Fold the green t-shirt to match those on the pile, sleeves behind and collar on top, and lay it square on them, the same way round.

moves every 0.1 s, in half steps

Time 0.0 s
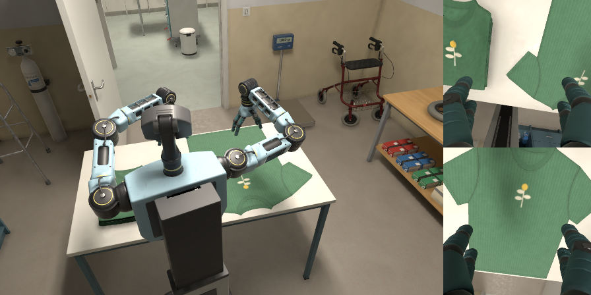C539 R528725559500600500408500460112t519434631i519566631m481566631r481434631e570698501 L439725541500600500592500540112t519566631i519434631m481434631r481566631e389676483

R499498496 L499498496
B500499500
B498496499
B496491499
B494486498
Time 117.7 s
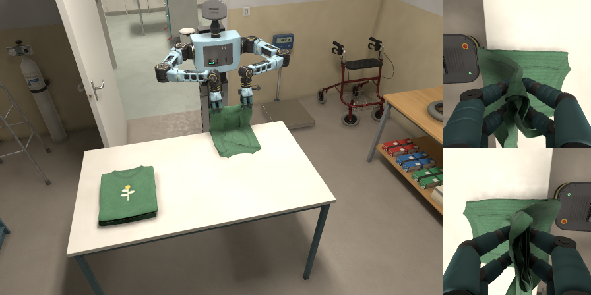C539 R488760651504599486476514596002t518491628i519508629m481509629r481493628e411705675 L534759662504599486524486404001t519510628i519493629m481491630r481508628e592704718

R493498525e492500503 L493498525e504496502 B509500501
R493498521 L493498521 B507500501
R495498520 L496498518 B505499501
R496498514 L496498514 B504499501
R497498510
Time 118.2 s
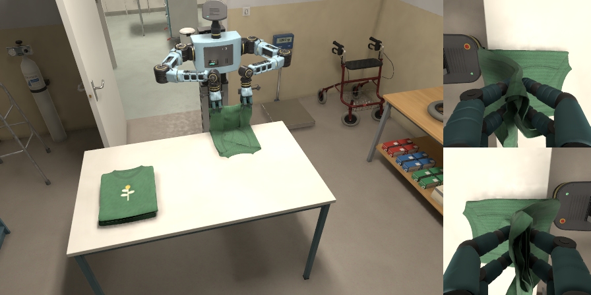C539 R488759652504599486476514596002t518491628i519508629m481509629r481493628e410705672 L534759663504599486523486404001t519510628i519493629m481491630r481508628e594704716

hold
R499500504 L499500504
hold
hold
hold
R500502498 L500502498
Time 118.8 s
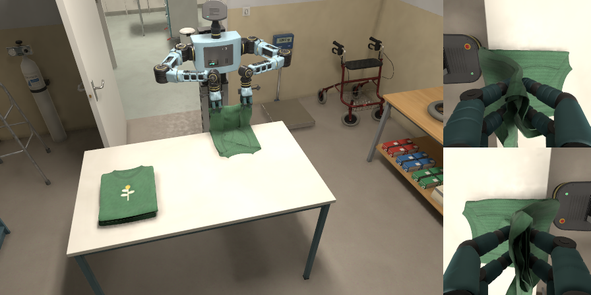C539 R488759652504599486476514596002t518491628i519508629m481509629r481493628e410705672 L534759663504599486523486404001t519510628i519493629m481491630r481508628e594704716

R501504496 L501504496
R501510490 L501510490
R500516486502500500500 L500516484502500500500
R501522478 L501522478
R501526474 L501526474
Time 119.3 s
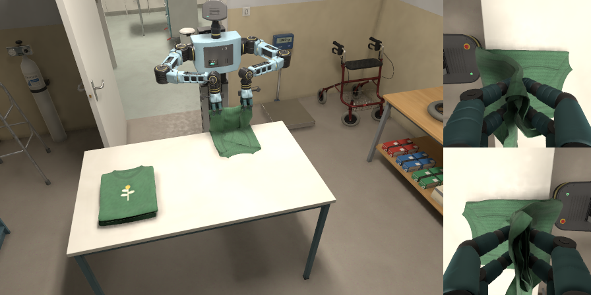C539 R488762649504599487477513596002t518491628i519508629m481509629r481493628e411706672 L534762661504599487523487404001t519510628i519493629m481491630r481508628e592705715

R504532468502500502500 L502532468502500502500
R505534464504500502500 L505534464502500502500
R505538460 L507538461504500502500
R507542459504500501500 L507542459
R508546455 L508546455502500500500
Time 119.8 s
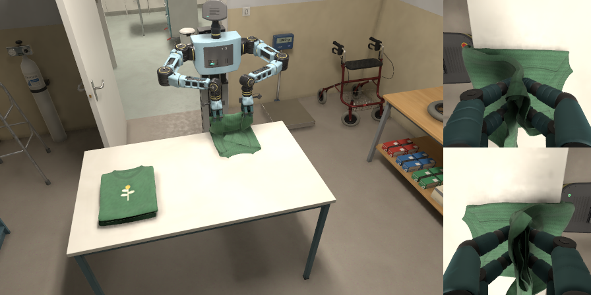C539 R489769642502599490476511597002t518491628i519508629m481509629r481493628e415710671 L535769653502599490524490403001t519510628i519493629m481491630r481507628e588708712

R510548453502500500500 L508548453502500500500
R510548451502500500500 L510550451502500500500
R510548451502500500500 L512550451502500500500
R512550451502500500500 L512550453502500500500
R512550453 L514548453
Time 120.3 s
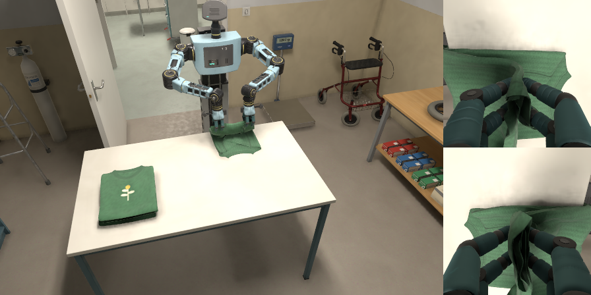C539 R491780631502600492476508597002t518491628i519508629m481509629r481493628e422714670 L537780642502600492524492403001t519510628i519493629m481491630r481507628e581713708

R514548453 L514548455502500500500
R514546455500500500500 L516546456
R515542460 L515542460
R517538462 L517538464
R518534468 L518534468
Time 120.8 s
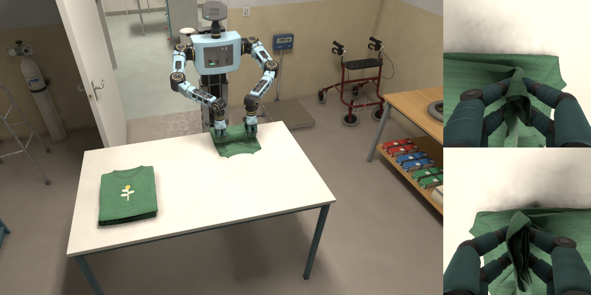C539 R494789622502600494476507597002t518491628i519508629m481509629r481493628e433718671 L540789633502600494524494403001t519510628i519493629m481491630r481507628e572718704

R520530472 L520530472496500499500
R519524478496500499500 L519524478
R518520484 L518518484496500499500
R515514490 L516514488
R511510493 L511510493
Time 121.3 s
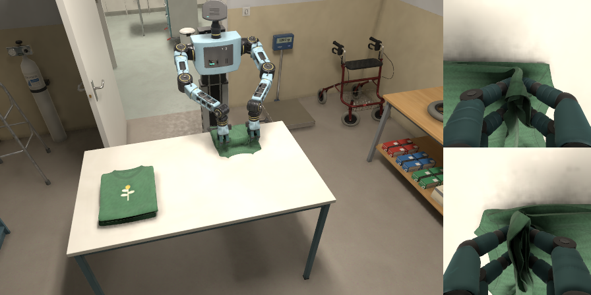C539 R498795617502600493476508597002t518491628i519508629m481509629r481493628e443721672 L544795628502600492523492403001t519510628i519493629m481491630r481507628e567720703

L506506497498500500500
R502500500498500500500
hold
hold
R498498502
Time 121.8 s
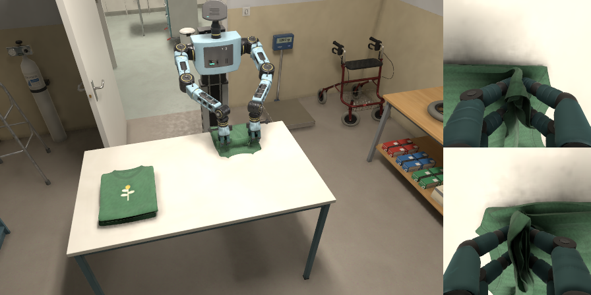C539 R499796616502600492476509597002t518491628i519508629m481509629r481493628e444721673 L545796627502600492523492403001t519510628i519493629m481491630r481507628e566721703

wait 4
R501494496498500500500t500516492i500473483m500472482r500525484 L501494496498500500500t500483491i500527482m500529481r500473483
R503492490496500499500t500507497i500485492m500485492r500513494 L503492490496500498500t500492497i500514492m500516491r500486493
R504492486494500499500t500496502i500503500m500502500r500496501 L504490486494500497500t500504501i500496500m500498499r500503500
R503494488492500497500t500489503i500512502m500512502r500487503 L503492488494500497500t500510502i500487502m500489501r500512502
R503494490492500497500t500486503i500515502m500515502r500483503 L501494490492500499500t500513503i500483503m500485502r500516503
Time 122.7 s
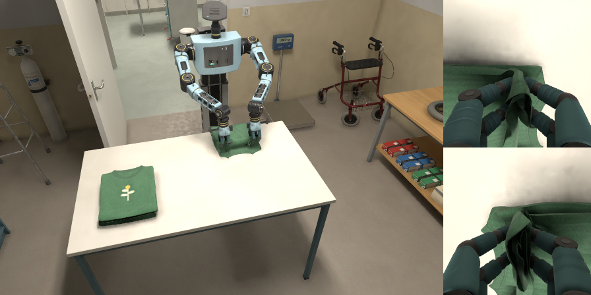C539 R500795614503599489476511596009t518487630i519511629m481511629r481489629e446721673 L545795625503599489523489403008t519514629i519490629m481489629r481511629e565720702

R501496490490500497500t500490502r500487503 L501496490490500499500i500486502
R502496486488500497500t500493500i500509501m500509501r500491501 L504496486488500498500t500507501i500490501m500491501r500509501
R504496482486500496500t500495499i500506500m500506500r500494500 L506498483486500496500t500505500i500494500m500494500r500506500
R505496478486500496500t500496500 L507498479484500496500i500496500r500504500
R505496474484500496500t500495500i500505500m500505500r500495500 L505496476484500496500t500504500i500495500m500495500r500505500
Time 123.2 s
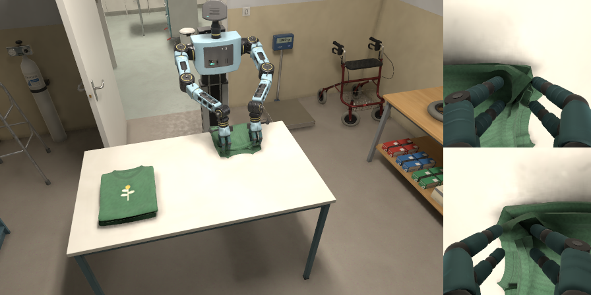C539 R501794610505598482477519595036t518474631i519526631m481526631r481474631e445721673 L546794621505598482523481405036t519526631i519474631m481474631r481526631e566720702

R506496472482500496500 L506496472482500496500t500503500
R508496471482500496500t500495500i500506500m500505500r500495500 L508496471482500496500t500505500i500495500m500495500r500506500
R508494471480500495500i500504500m500504500r500496500 L508494469480500495500i500496500m500496500
R506492470480500495500t500495500i500506500m500506500r500494500 L508492471480500495500t500505500i500495500m500495500r500505500
R505484474480500495500i500504500m500504500r500496500 L507484475480500495500i500496500m500496500r500504500e501490496
